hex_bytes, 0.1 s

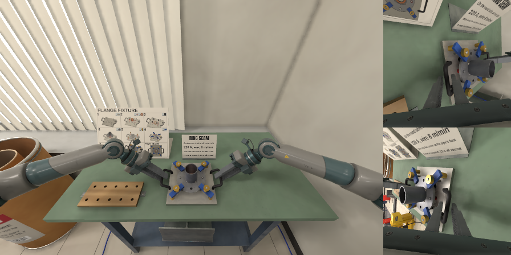R 136 559 365, -66 75 -1, 75 66 3, 24. L -139 558 364, 66 75 0, 75 -66 1, 24. Base. Head 0 35. Camera 750, 0 58 81, 100 0 0

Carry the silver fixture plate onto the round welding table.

800800800800800800CF0800800800800800800D09800800800800800
